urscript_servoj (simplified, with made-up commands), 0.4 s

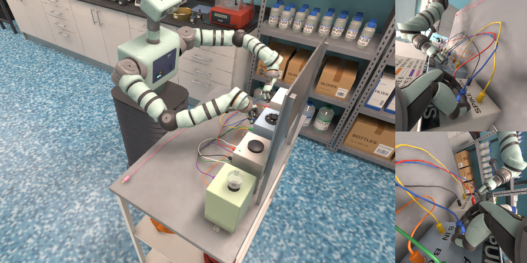R joints 73 27 -35 73 92 -80 -33, 639 -15 105, 47 2 -88, -3 100 0, 3, tips 15 28 91, 15 49 92, 5 38 53. L joints 83 58 -67 76 130 -62 -56, 637 173 105, 41 -1 -91, 2 100 0, 3, tips 15 -28 90, 15 -49 92, 5 -38 52. Torso joints 225. Base. Camera 888 -904 864, -39 62 -68, 84 55 1
right: servoj([1.2761, 0.4746, -0.6096, 1.2752, 1.6122, -1.4019, -0.5798])
right: rq_move(244)
right: set_thumb([0.015, 0.028, 0.091])
right: set_index([0.015, 0.049, 0.092])
right: set_middle([0.005, 0.038, 0.053])
left: servoj([1.4521, 1.0175, -1.1644, 1.3251, 2.2605, -1.0740, -0.9689])
left: rq_move(247)
left: set_thumb([0.015, -0.028, 0.090])
left: set_index([0.015, -0.049, 0.092])
left: set_middle([0.005, -0.038, 0.052])
set_torso([0.225])
set_base([0.000, 0.000, 0.0000])

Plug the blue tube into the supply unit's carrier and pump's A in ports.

right: servoj([1.2865, 0.4640, -0.6076, 1.2422, 1.6136, -1.3977, -0.6001])
right: rq_move(255)
right: set_thumb([0.015, 0.033, 0.089])
right: set_index([0.016, 0.043, 0.088])
right: set_middle([0.006, 0.038, 0.053])
left: servoj([1.4548, 1.0009, -1.1622, 1.2950, 2.2658, -1.0834, -0.9799])
left: rq_move(255)
left: set_thumb([0.015, -0.034, 0.088])
left: set_index([0.016, -0.042, 0.088])
set_base([0.000, 0.000, -0.0002])
